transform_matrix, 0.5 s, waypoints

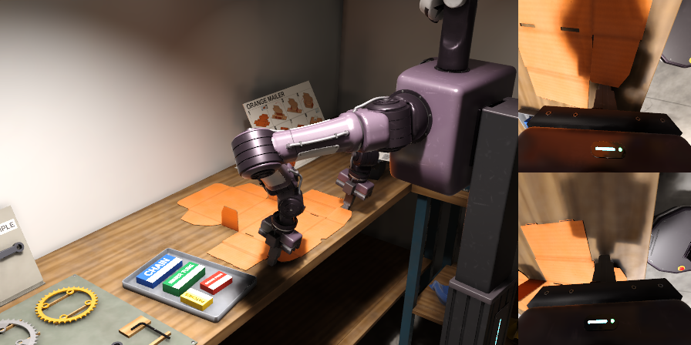R 426 -141 867, 26 3 -97, -96 -10 -26, 0. L 376 263 865, 26 4 -97, -96 -12 -26, 0. Base. Camera -602 1311 1770, 64 -65 -41, -71 -70 1
right matrix: 0.106 -0.961 0.255 0.426 -0.994 -0.103 0.025 -0.141 0.002 -0.256 -0.967 0.867; gripper: 0.000
left matrix: 0.129 -0.958 0.255 0.376 -0.992 -0.124 0.035 0.263 -0.002 -0.257 -0.966 0.865; gripper: 0.000
base: 0.000 0.000 0.000

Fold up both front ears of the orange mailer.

right matrix: 0.109 -0.961 0.255 0.423 -0.994 -0.105 0.031 -0.116 -0.003 -0.256 -0.967 0.902
left matrix: 0.127 -0.958 0.256 0.380 -0.992 -0.123 0.031 0.239 0.002 -0.257 -0.966 0.900
base: 0.000 0.000 0.001
